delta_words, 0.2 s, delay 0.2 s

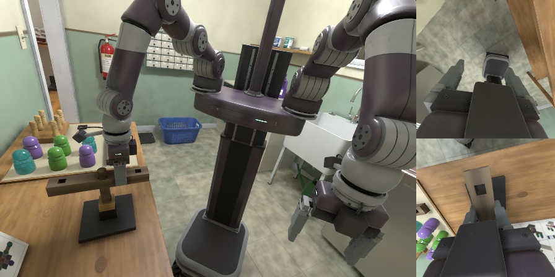R -203 394 455, 0 100 0, 41 -1 -91, 39. L 267 312 236, 0 100 0, -93 0 36, 94. Base. Camera 1351, 7 45 89, 99 -15 0

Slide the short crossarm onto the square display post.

R right 2 down 47 tipaway 0 close 39 L right 0 tipaway 0
